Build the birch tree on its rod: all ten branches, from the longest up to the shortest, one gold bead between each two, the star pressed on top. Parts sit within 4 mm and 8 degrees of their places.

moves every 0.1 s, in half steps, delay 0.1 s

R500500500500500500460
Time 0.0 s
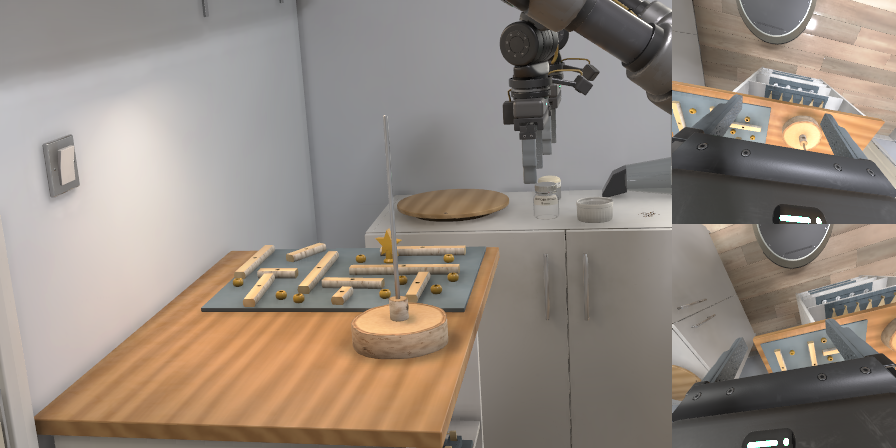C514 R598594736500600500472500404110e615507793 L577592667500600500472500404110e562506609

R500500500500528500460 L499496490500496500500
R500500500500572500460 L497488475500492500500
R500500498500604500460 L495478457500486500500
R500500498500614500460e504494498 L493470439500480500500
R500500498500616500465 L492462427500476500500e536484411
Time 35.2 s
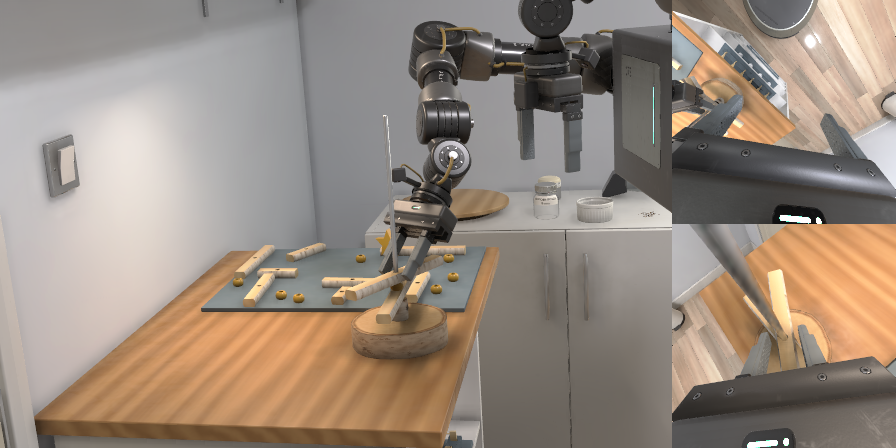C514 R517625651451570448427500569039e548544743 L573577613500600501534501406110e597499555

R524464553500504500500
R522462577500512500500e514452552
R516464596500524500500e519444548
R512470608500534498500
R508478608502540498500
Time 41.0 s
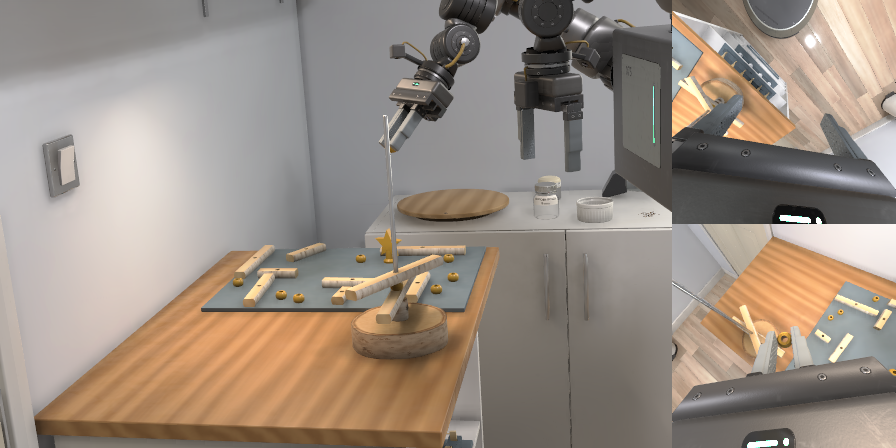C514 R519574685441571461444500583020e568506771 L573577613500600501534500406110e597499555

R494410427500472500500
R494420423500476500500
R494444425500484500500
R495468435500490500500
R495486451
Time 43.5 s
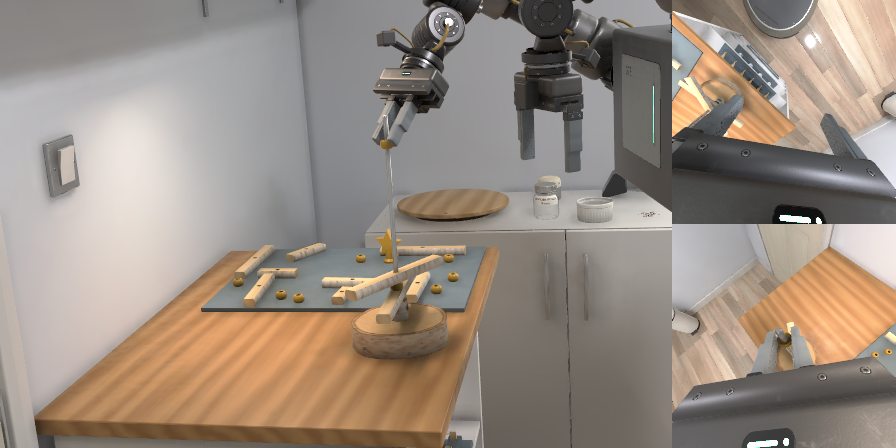C514 R516573650452571449427500569020e561509746 L573577613500600501534501406110e597499555

R502608502
R502608500
R500610500
R500606500e473568489
R500602502
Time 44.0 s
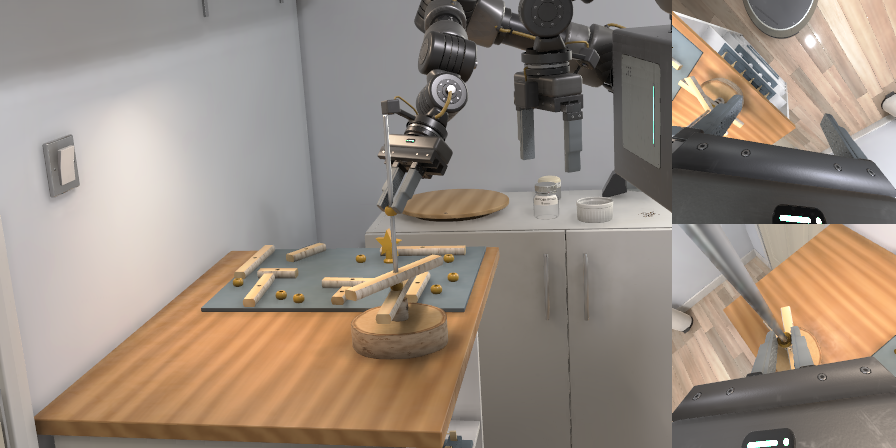C514 R516601650452571449427500569020e553525744 L573577613500600501534501406110e597499555

R502594502
R502578500
R500560500
R500536500
R500520502
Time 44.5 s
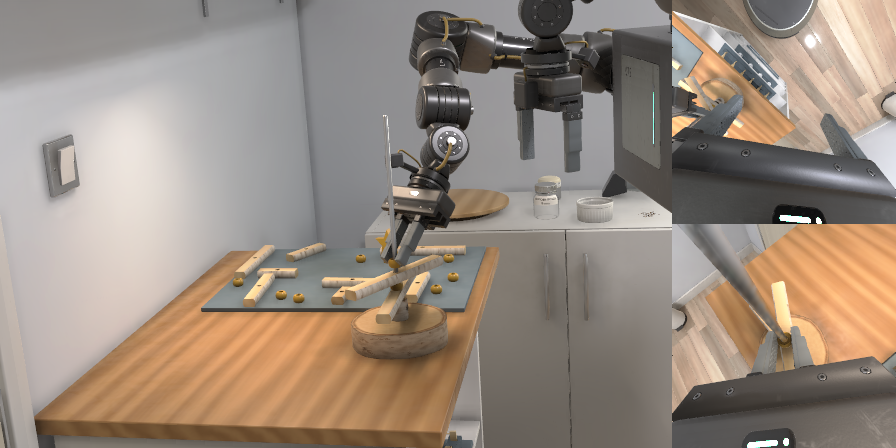C514 R516621650452571449427500569020e548540742 L573577613500600501534500406110e598499555

hold
hold
hold
hold
R500502500502500500519
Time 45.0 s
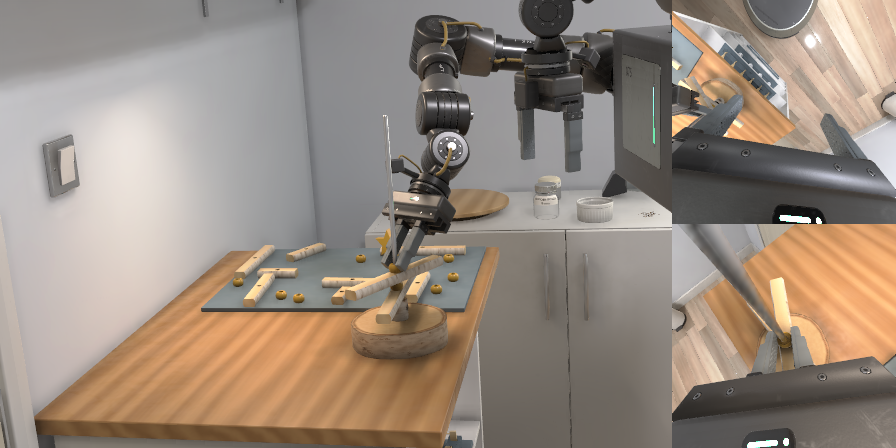C514 R516622650452571448427500569020e548543742 L573577613500600501534500406110e597499555

hold
hold
hold
R507492507
R516480516
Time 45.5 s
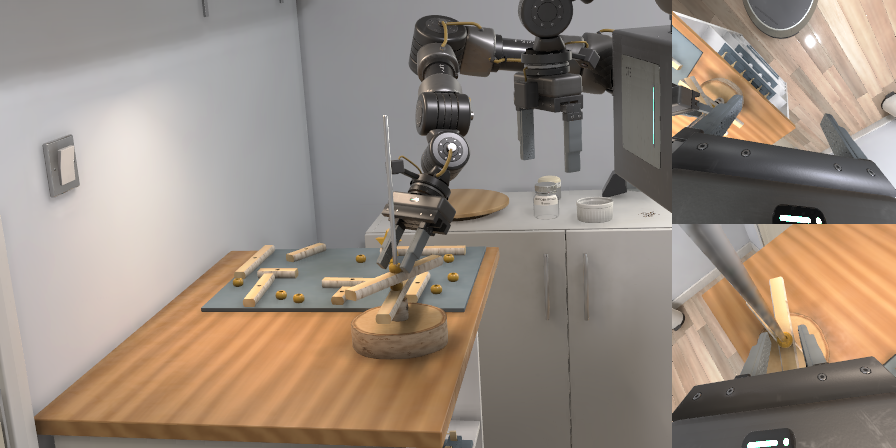C514 R516622650451571449427500569039e548542742 L573577613500600501534500406110e597499555

R522472535
R524472557e510468555
R519482583e513474582
R511492604500498500500e517488604
R505502615e523504621
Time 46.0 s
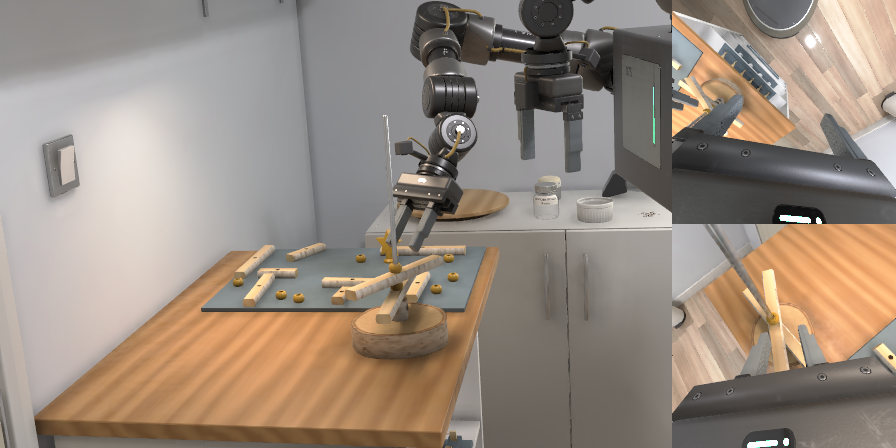C514 R521617664451571449427500569039e550537752 L573577613500600501534501406110e597499555

R501506619500496500500e532512628
R501508619e540518627
R501508615500496500500e549520624
R501508615500496498500e557520619
R501510615500496498500e564520612
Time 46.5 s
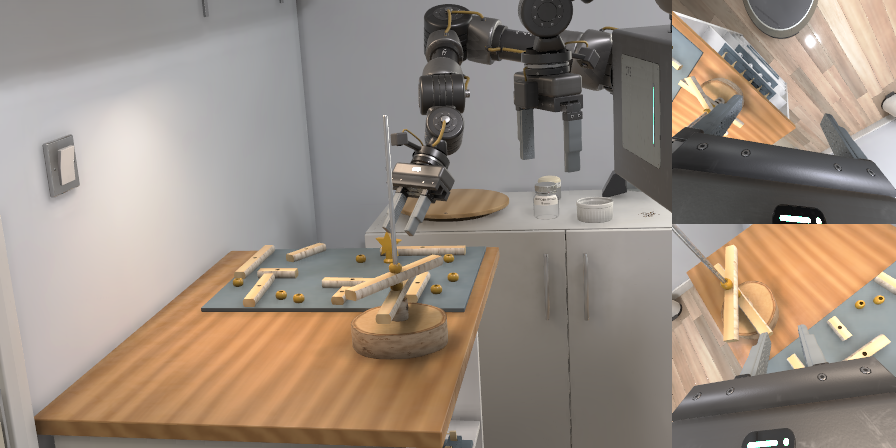C514 R521618697453571447425500566039e561541790 L573577613500600501534501406110e597499555

R501508617500496500500e573518607
R501508617500496500500e578520599
R501508617500496500500e581520589
R501508615
R501508617500498500500e586534576
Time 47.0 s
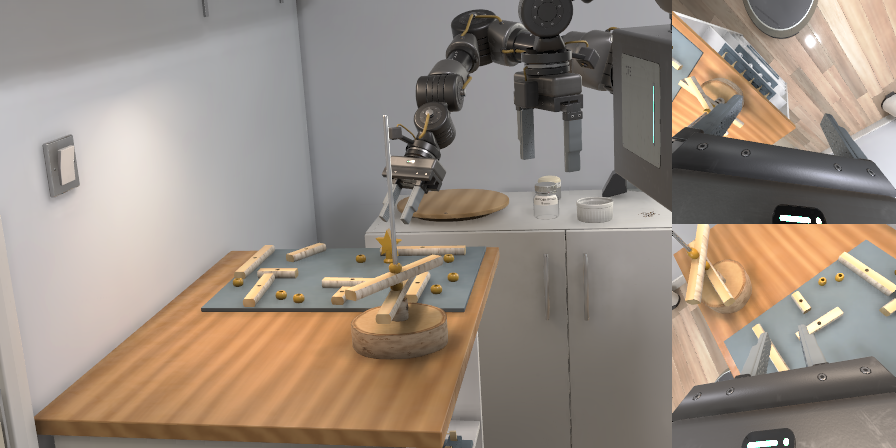C514 R521621727455571446423500564039e581546815 L573577614500600501534501406110e597499555

R499506615500496500500
R500508611
R499508597
R502506577
R500502554
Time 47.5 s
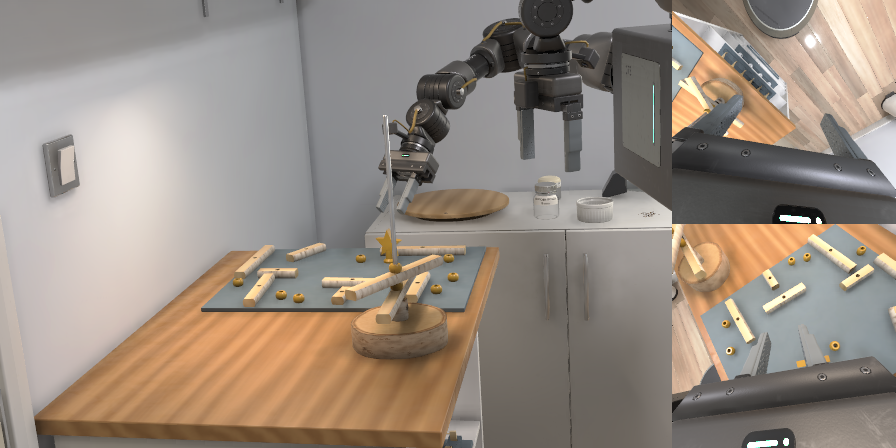C514 R520622753456571445422500562039e598552827 L573577614500600501534500406110e597499555

R499500530
R498502514
hold
hold
R500500498500498500500
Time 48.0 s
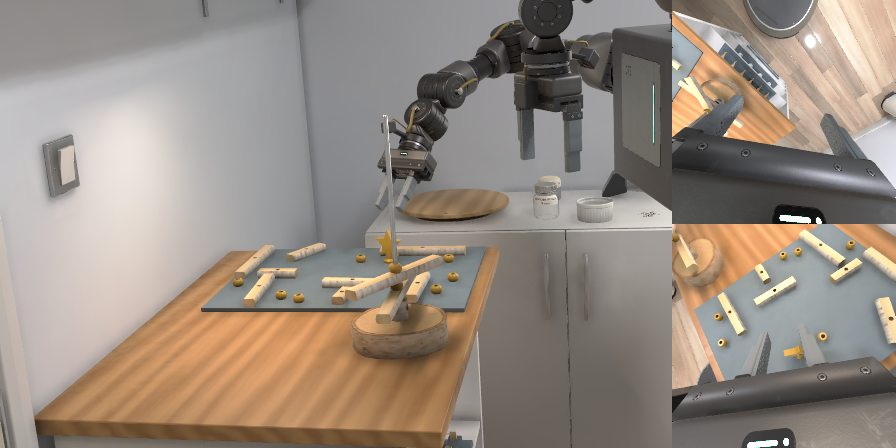C514 R520623757456571445422500562039e601552829 L573577613500600501534500406110e597499555

hold
hold
B501500501
B505500510
B512500525
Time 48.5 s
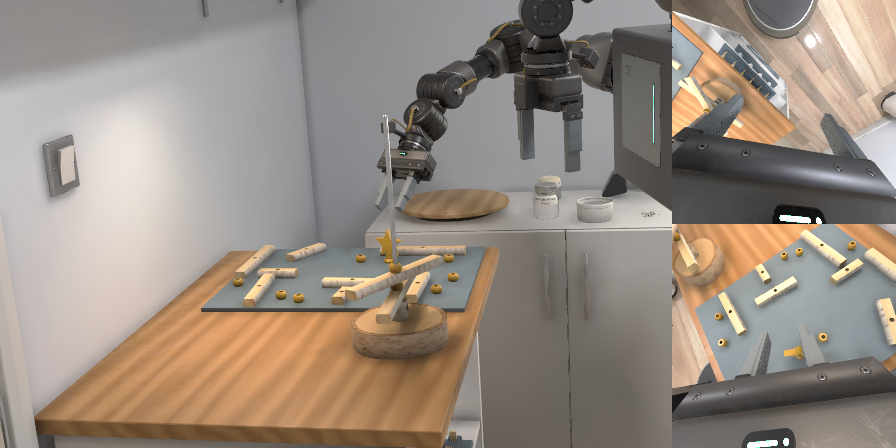C514 R520623757456571444421500561039e600552828 L573577613500600501534500406110e597499555

R496500498 B520501543
L494502495 B528502558
R493502493 B533502569
L497502494 B535502571
B533502569
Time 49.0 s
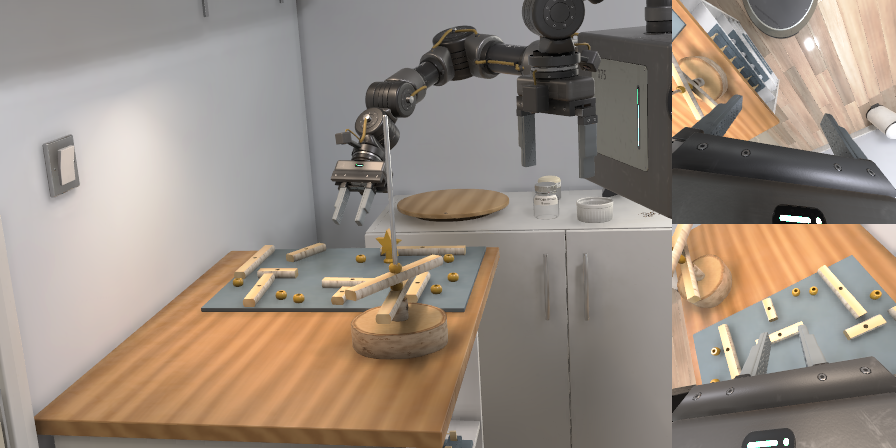C514 R495623730467571437412500547039e567552817 L573577598500600501550500413110e606499546

R504498500 B529502562
B523502550
B515501531
R504498504 B507501512
R505498509 L503498506
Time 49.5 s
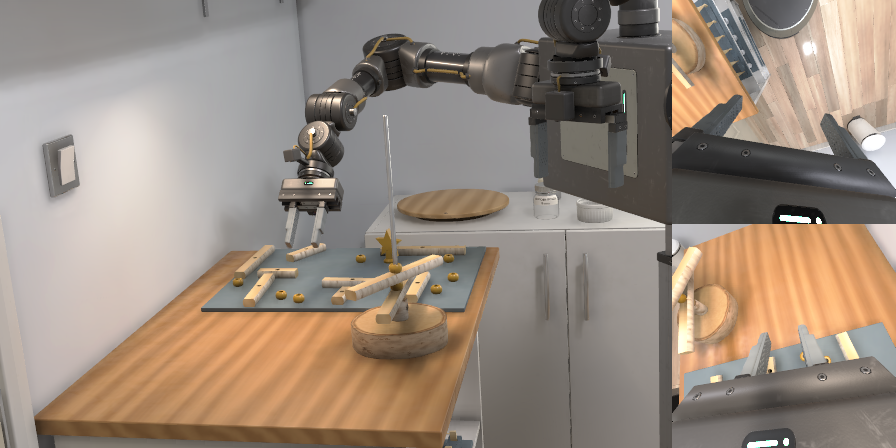C514 R476623699479571433405500530039e527552795 L576577583500600501565501424110e620499537

hold
R502498504
hold
hold
hold
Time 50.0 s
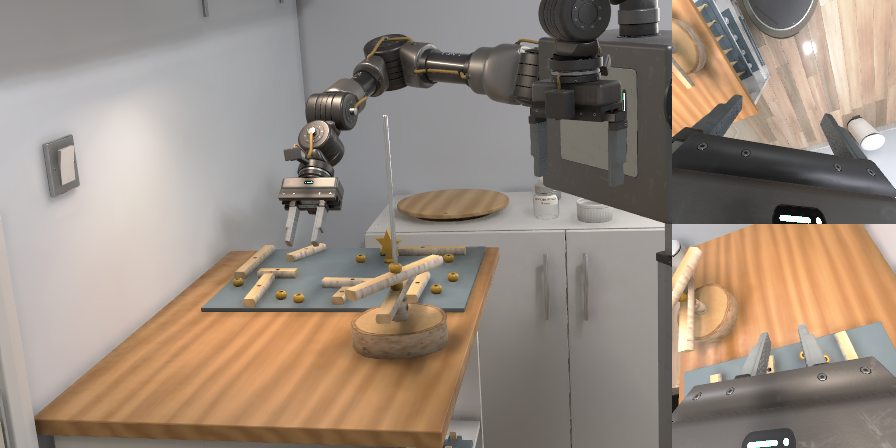C514 R477623701478571433405500531039e528552795 L576577584500600501564500423110e619499537

hold
R500500504
R494504517
R488508537
R479514558500498500500
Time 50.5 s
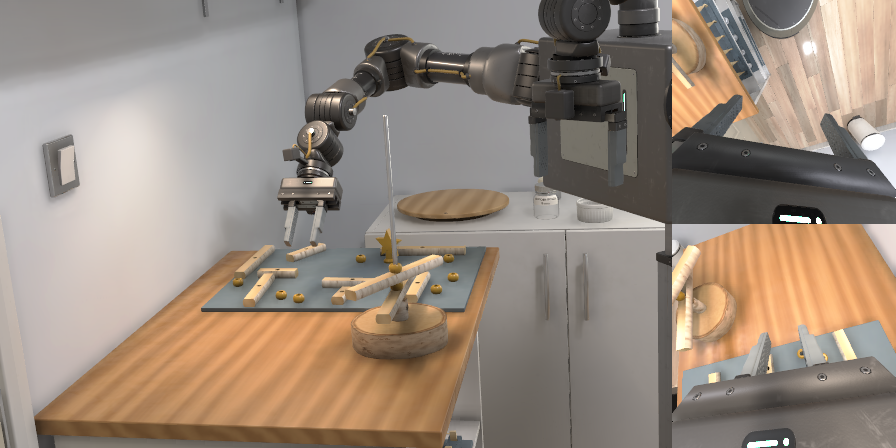C514 R476623704478571433405500531039e529553797 L576577584500600501564501423110e619499537

R473518578
R467520595500498500500
R462522604500498500500
R460526608500496500500
R462526608500496500500
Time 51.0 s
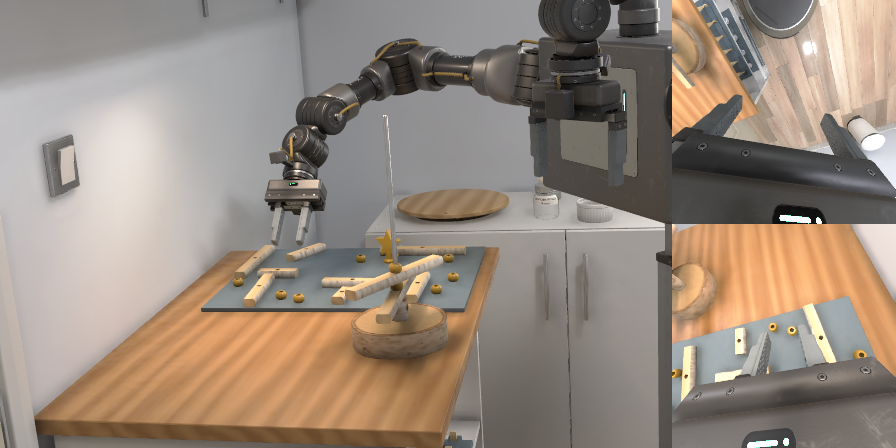C514 R467629728480570432404500528039e535556802 L576577584500600501564501423110e619499537

R460526610500496500500
R460524608
R462526608502498500500
R462526610502496500500
R460526608
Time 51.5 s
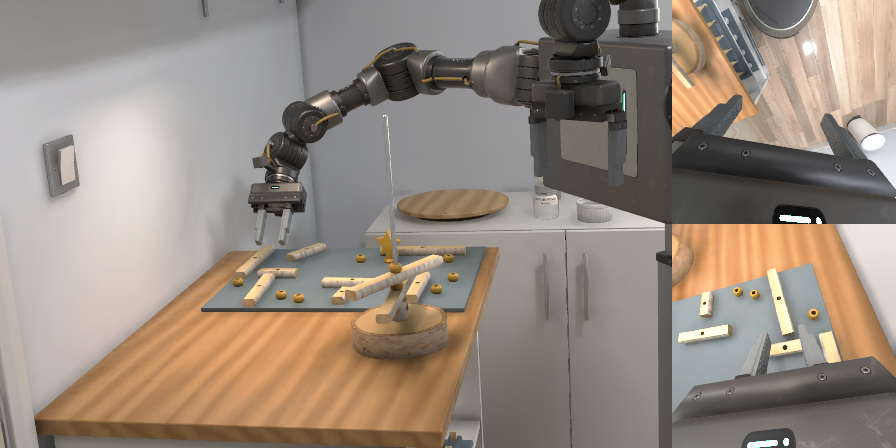C514 R457635756482570431403500525039e532559800 L576577584500600501564501423110e619499537

R460526604
R466522591500498500500
R474518574
R481512548
R489508529
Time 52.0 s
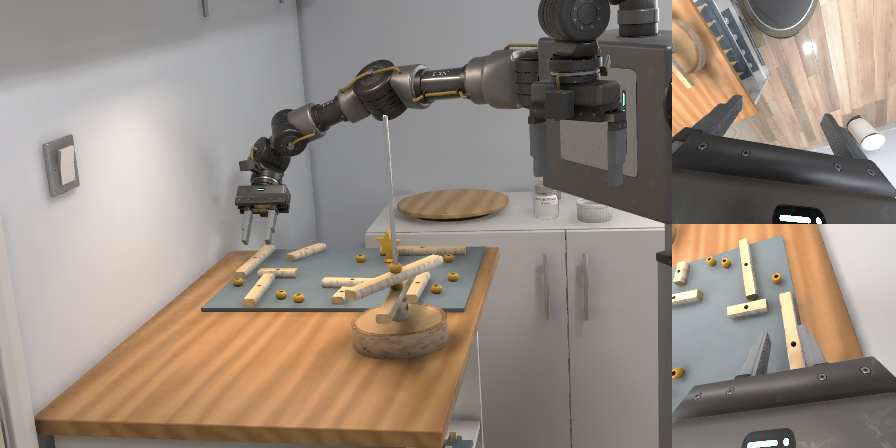C514 R449640778483570431403500523039e522568788 L576577584500600501564500423110e619499537

R495504511
hold
hold
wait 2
R499514494
R498528486
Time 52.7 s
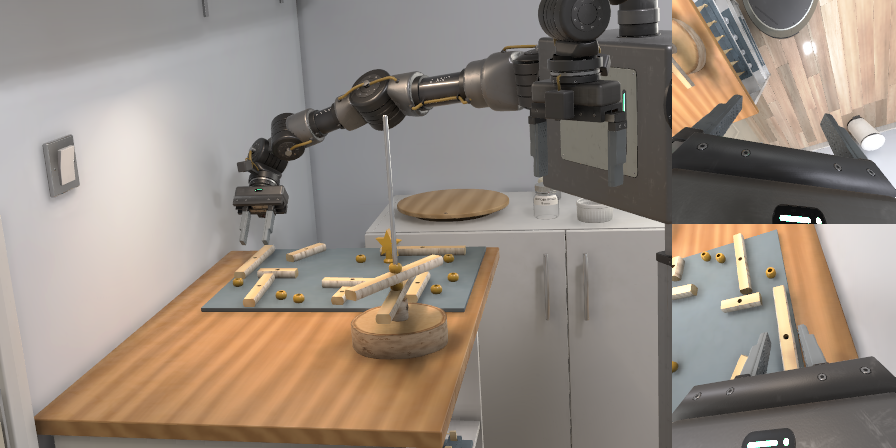C514 R448641779483570431403500524039e521571786 L576577584500600501564500423110e619499537

R498540484
R497540488
R499530492
R498516496
R500506500
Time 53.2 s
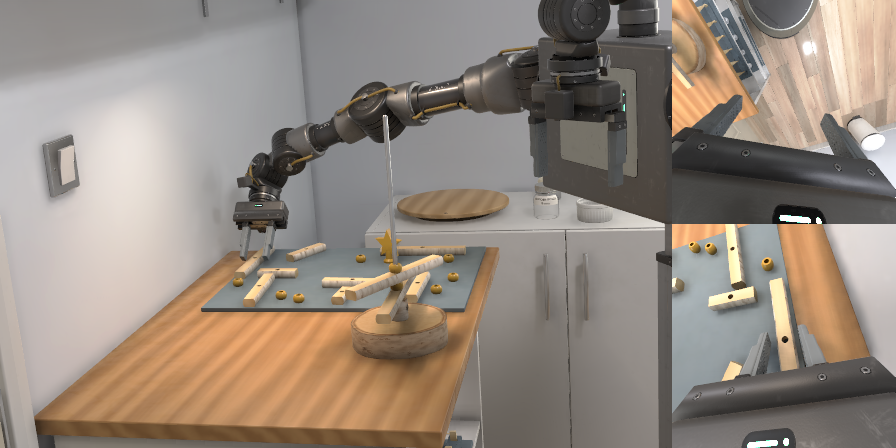C514 R447649776483570431403500524039e520578783 L576577584500600501564500423110e619499537

hold
hold
R500498500502500500461
hold
hold
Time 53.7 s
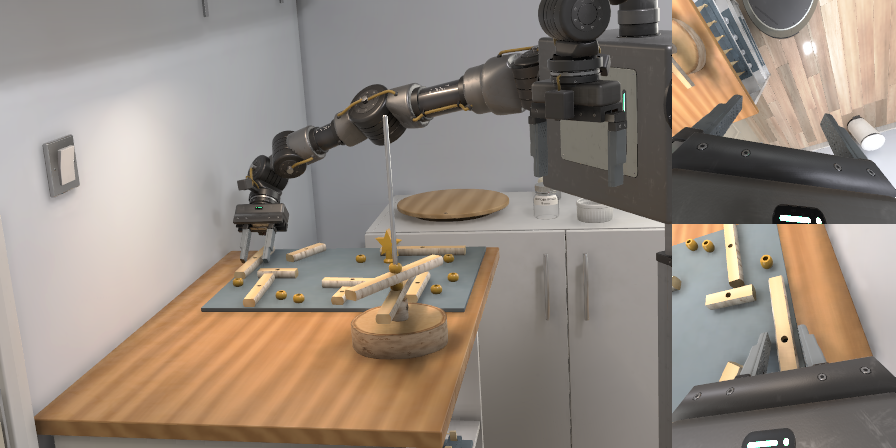C514 R447650776483571431403500524039e520578783 L576577584500600501564500423110e619499537

hold
hold
hold
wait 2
R500478498
R503454494
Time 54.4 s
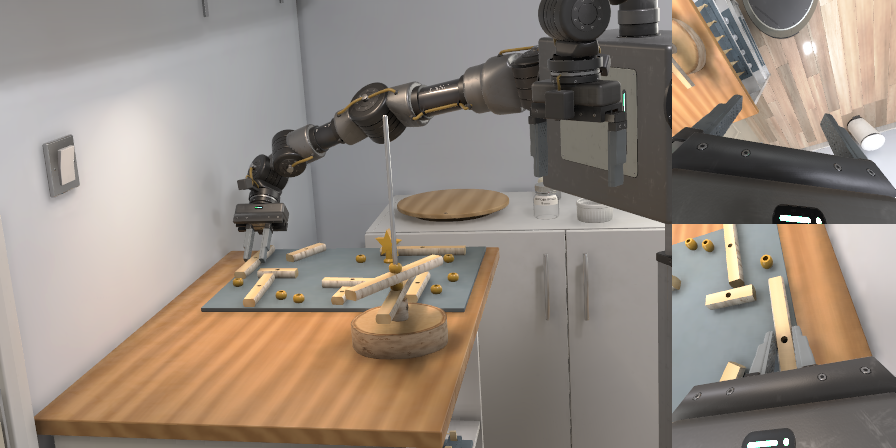C514 R448650776483571432403500524024e520576784 L576577584500600501564500423110e619499537

R510432479
R525426458
R535424437498498500500
R542426426
R545428420500496500500e548464543
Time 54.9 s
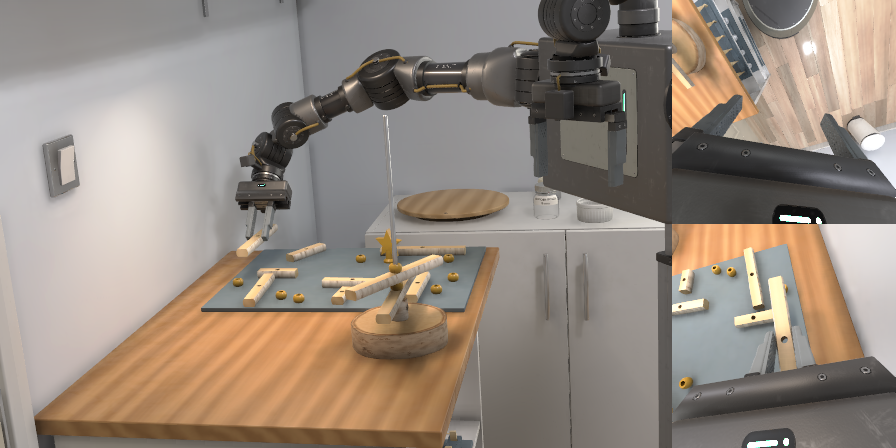C514 R453633766483571431403499524024e530557797 L576577584500600501564500423110e619499537

R545428416500494500500e542476535
R545430416
R543432416498496498500
R543430416498496498500
R543432416
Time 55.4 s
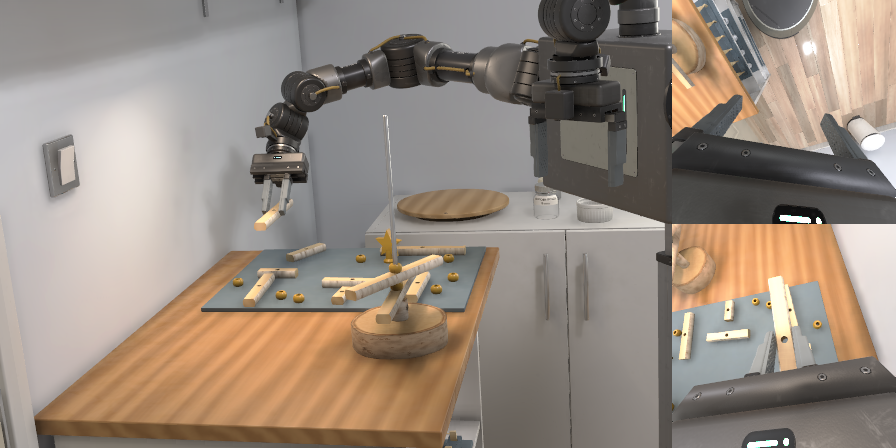C514 R464615745485571431402499521024e539552805 L576577584500600501564500423110e619499537

R543432416500496500500
R546430415500496500500
R546430415500496500500
R545432416498496500500
R543432416498494500500e488468485
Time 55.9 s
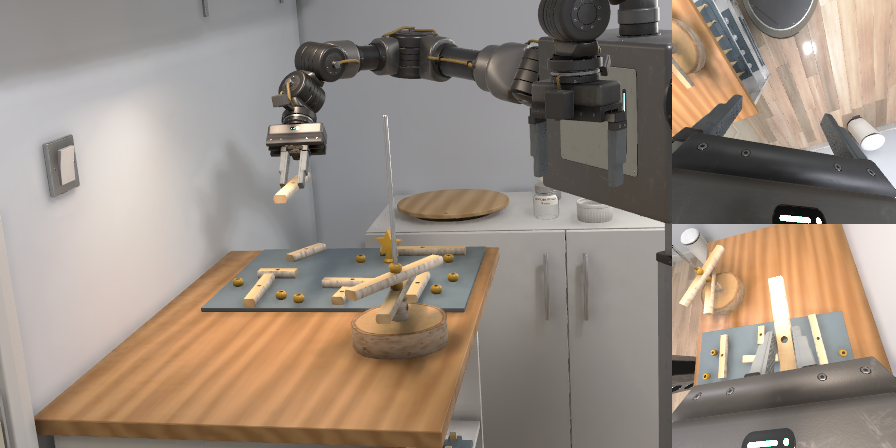C514 R475599726487571431402499518024e540549806 L576577584500600501564500423110e619499537

R543432416
R543430416500496500500
R545432416500496500500
R546430415
R545432416498496500500
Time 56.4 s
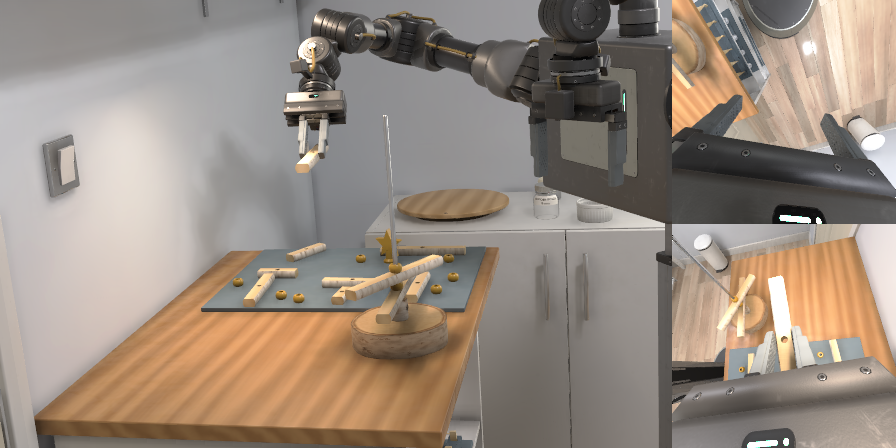C514 R488580703489571430401499514024e535539799 L576577584500600501564500423110e619499537

R545432416498494500500e476448459
R545434416e477442453
R546434415500496500500e476440447
R546438413e476442443
R548442411500496500500
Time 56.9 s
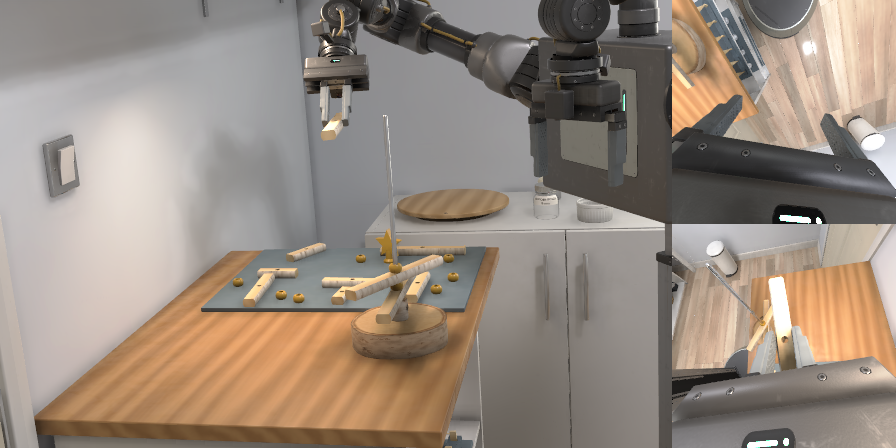C514 R499563681492571430401499511023e529524786 L576577584500600501564500423110e619499537

R548450411
R543466422
R535480435
R523492456
R515496472
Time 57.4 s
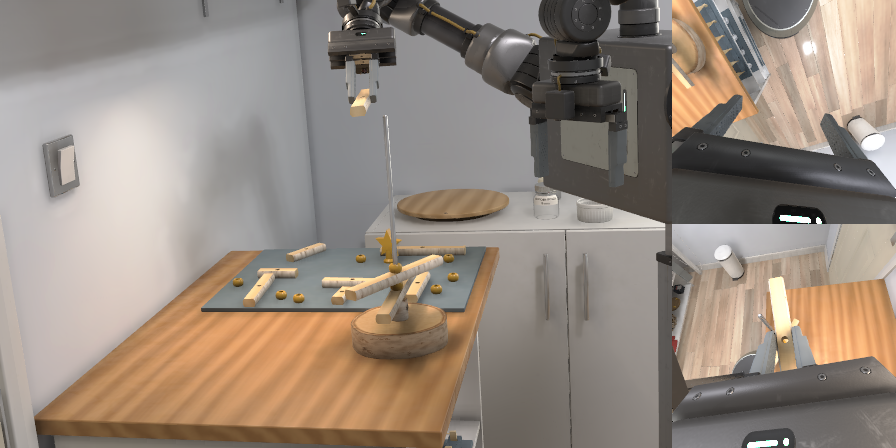C514 R510554662492571430401499510023e524514772 L576577584500600501564500423110e619499537

R508500487
hold
hold
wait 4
R498500502
hold
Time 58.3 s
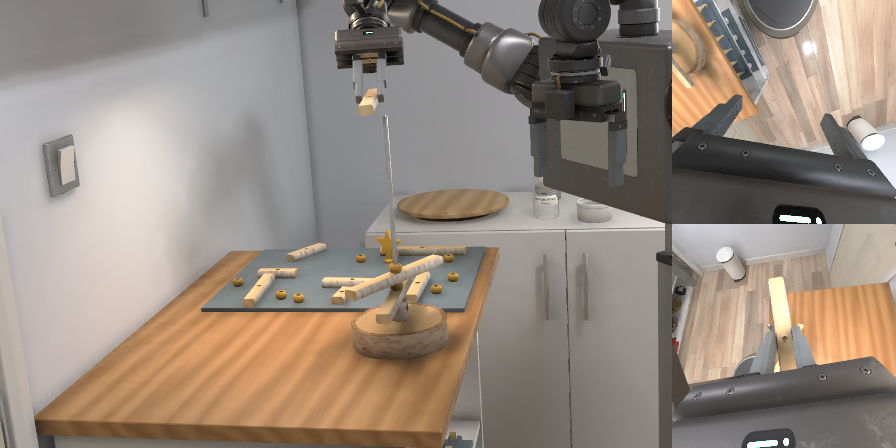C514 R512554659493571430400499510023e523514770 L576577584500600501564500423110e619499537

hold
hold
R508500487e501490490
R515500472500498502500e499482476
R523500460500500504500
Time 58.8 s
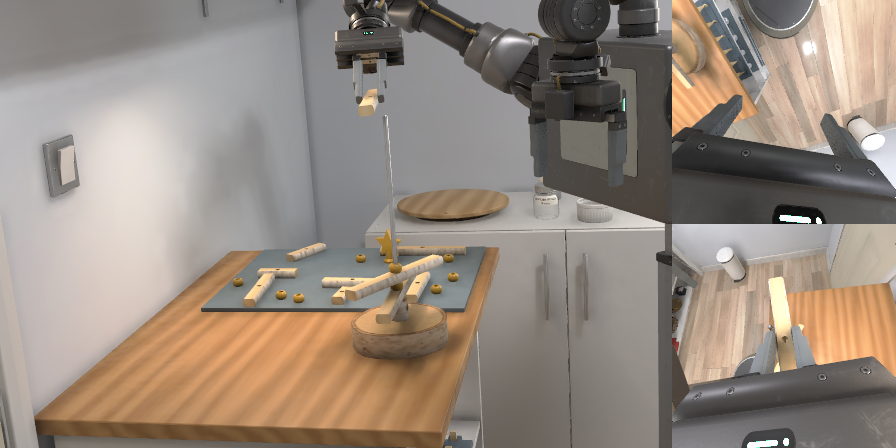C514 R513554657493571430400499510023e523512768 L576577584500600501564500423110e619499537

R523500458499500506500
R518506468
R510512481500500502500
R505518492
R502522498
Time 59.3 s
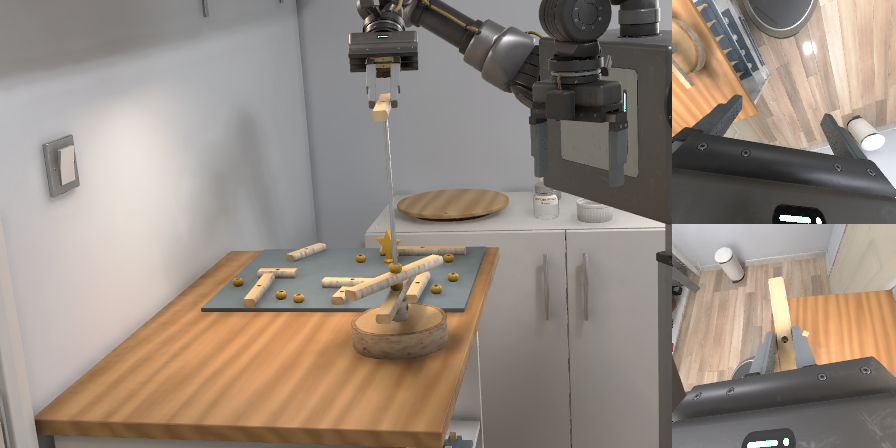C514 R516556650490571430401496510023e522510762 L576577584500600501564501423110e619499537

R500532500
R500542500
R500560500
R500574502
R500590502e475542493
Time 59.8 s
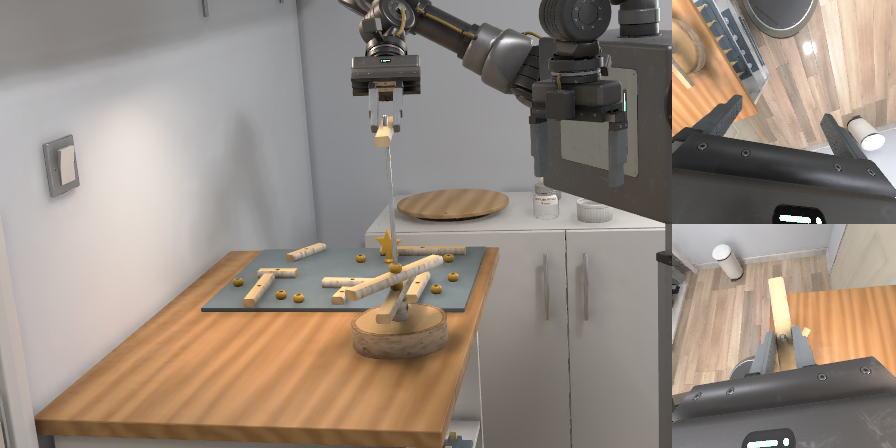C514 R516569650490571430401496510023e517517761 L576577584500600501564501423110e619499537

R500598502
R500602500
R500602500
R500604500
R498602502e475570489
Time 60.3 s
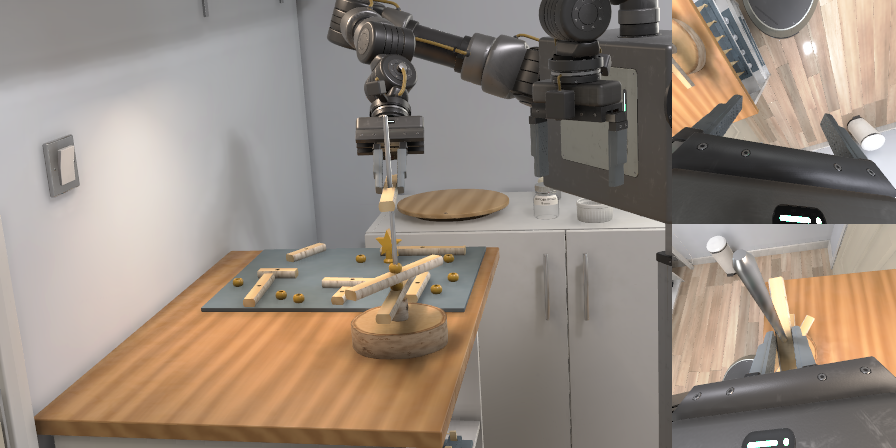C514 R517592650491570430401496510023e511529758 L576577584500600501564501423110e619499537

R500598502
R500588502
R500574502
R498556500
R500534502
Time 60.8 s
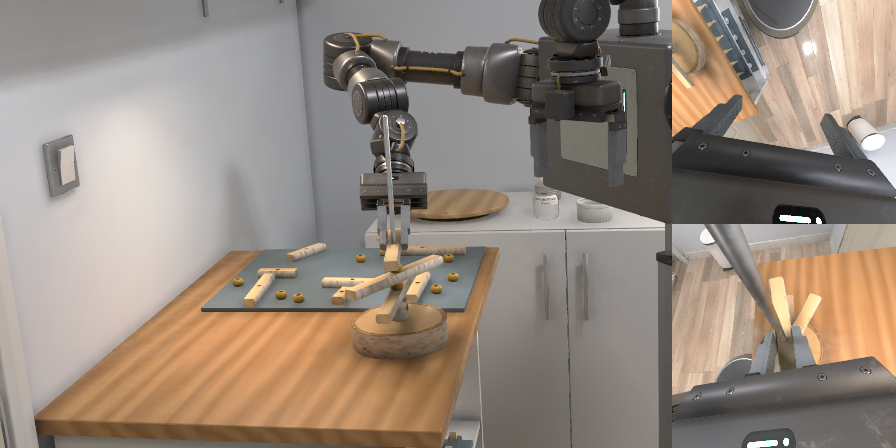C514 R517616650491570430401496509023e505549756 L576577584500600501564500423110e619499537

R500518502
hold
R498504500502500500500
hold
hold
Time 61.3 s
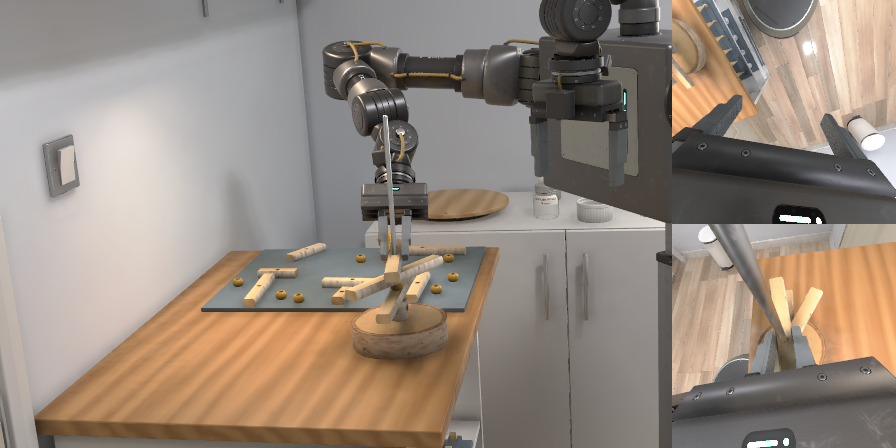C514 R517618650490570430401496510023e505551756 L576577584500600501564501423110e619499537

R500504500500500500516
hold
hold
hold
R500496502
R502486514
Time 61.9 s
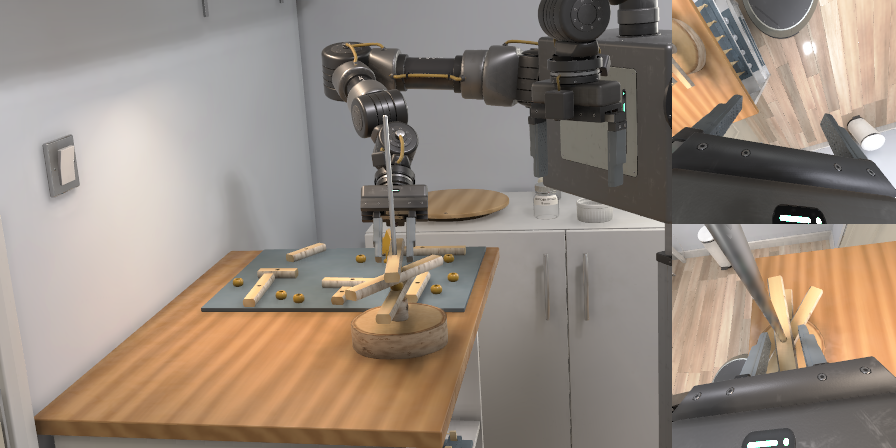C514 R516619650490570430401496510039e505551756 L576577584500600501564500423110e619499537

R501476528
R493470546e523472551
R479470560
R462474574500504498500
R444482584500508498500
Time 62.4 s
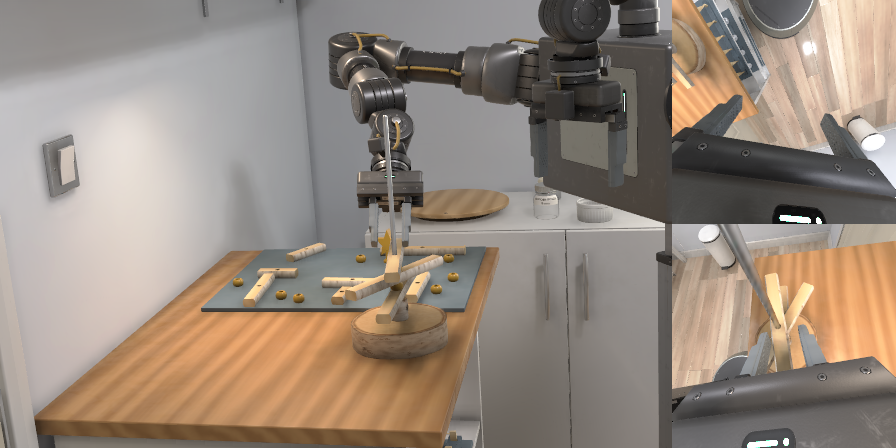C514 R514612660490570430401496510039e511547771 L576577584500600501564501423110e619499537

R434490585500510498500
R432498585500512498500
R432508583500512498500
R432520583500512498500e544516557
R435534579500512498500e537516544
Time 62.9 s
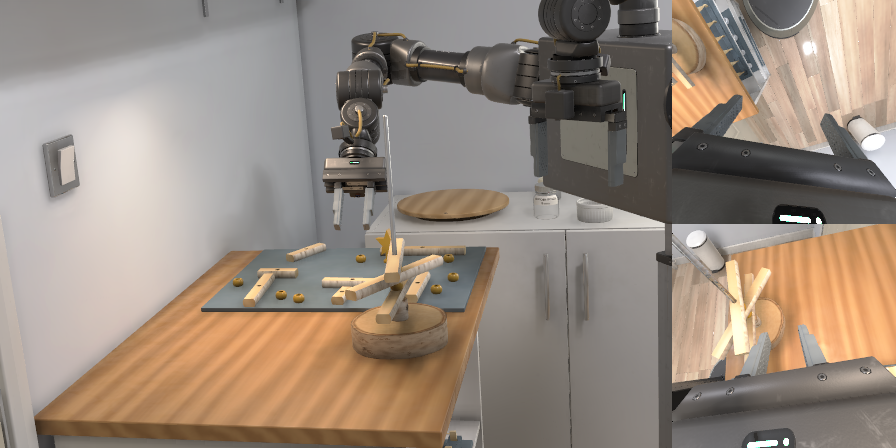C514 R497612682485571431402498519039e524551790 L576577584500600501564501423110e619499537

R437542576500514498493
R442556572500514498500
R444564566500512500500
R451574561500510500500
R456576555500510498500
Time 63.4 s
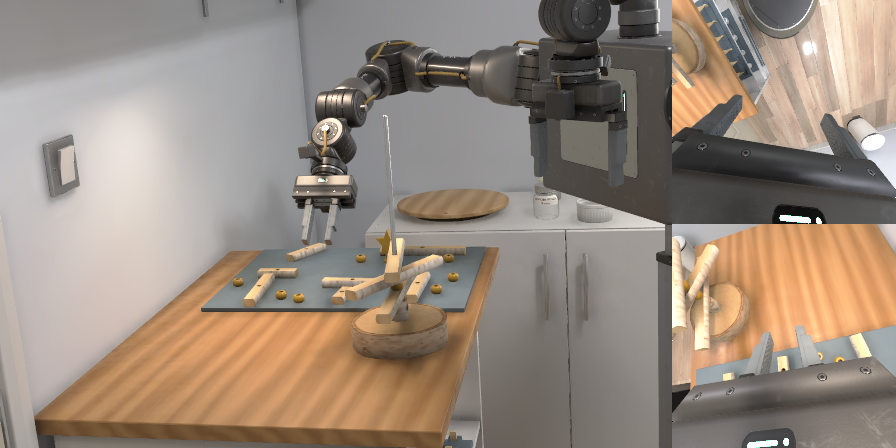C514 R481625700478571433404499530032e530558797 L576577584500600501564501423110e619499537

R465570544500510498500
R472558533
R484540520
R491526513
R495512506
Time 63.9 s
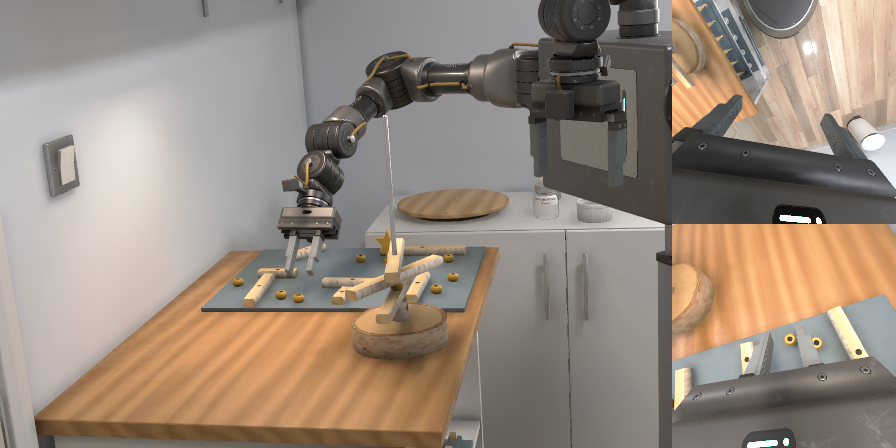C514 R474640709476571434406500534032e529563797 L576577584500600501564500423110e619499537

hold
hold
R502500500
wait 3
R499514492
R496528485
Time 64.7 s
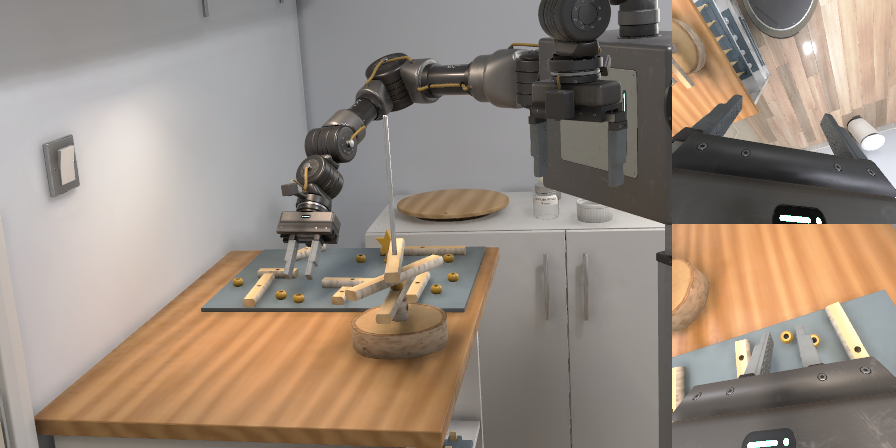C514 R473641710476571434406500534032e529563797 L576577584500600501564500423110e619499537

R496540485e480512480
R495538489e484512482
R499530494e491512489
R498518498e495508493
hold
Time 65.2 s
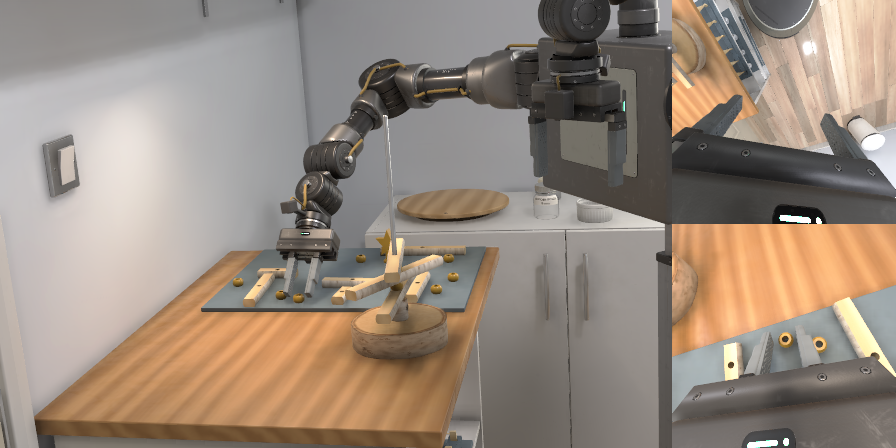C514 R473650707476571434406500534032e525567793 L576577584500600501564500423110e619499537

R500500498
hold
R500500500500502500467
hold
hold
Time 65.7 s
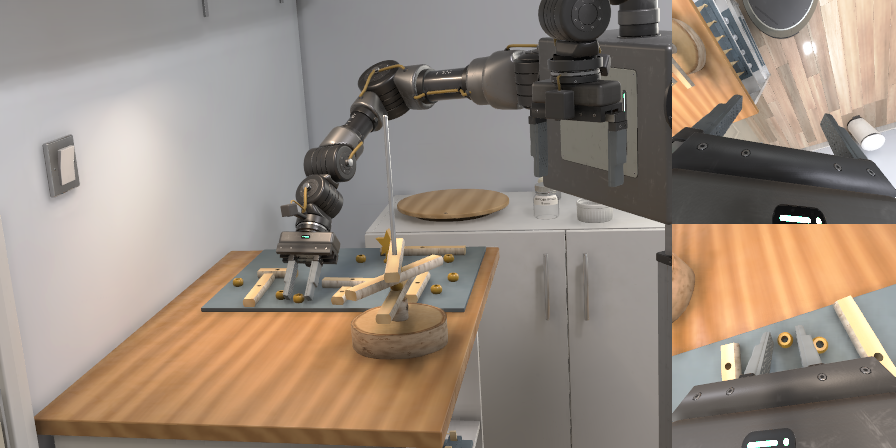C514 R472650706475571434406500535027e525567793 L576577584500600501564500423110e619499537

hold
hold
hold
R502478500
R502454496500498500500
R509430489500496500500
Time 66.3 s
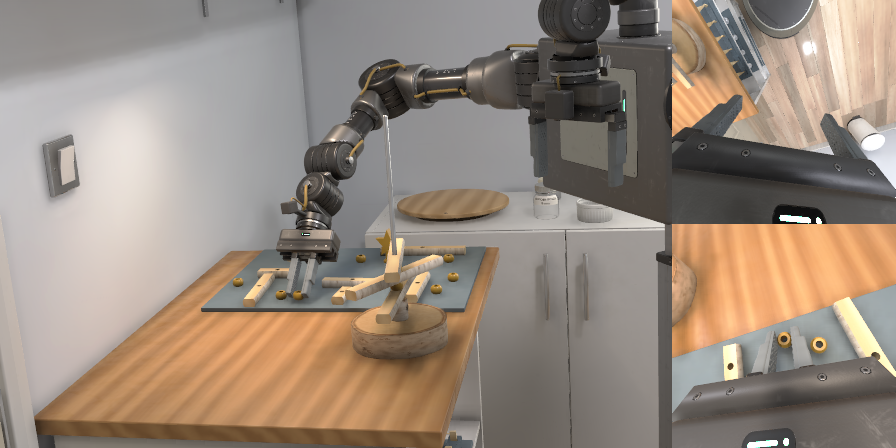C514 R473647707475571434406500535020e526566793 L576577584500600501564500423110e619499537

R517416478500492500500
R522404468500490500500
R526402461500486500500e500458500
R531400457500484500500e496452496
R533398453500482500500
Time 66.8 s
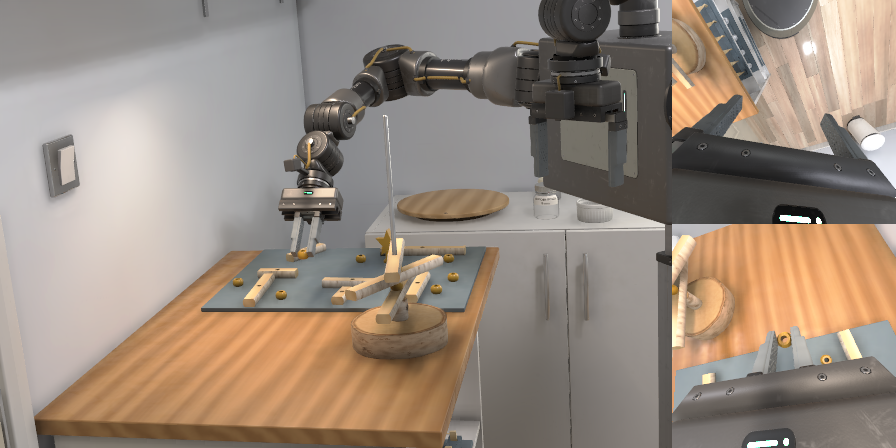C514 R479622699481571432403499526020e527555795 L576577584500600501564500423110e619499537

R533400453500482500500
R533402453500482498500
R533402453500482498500
R533400453500482500500
R533400453500480500500e489444473
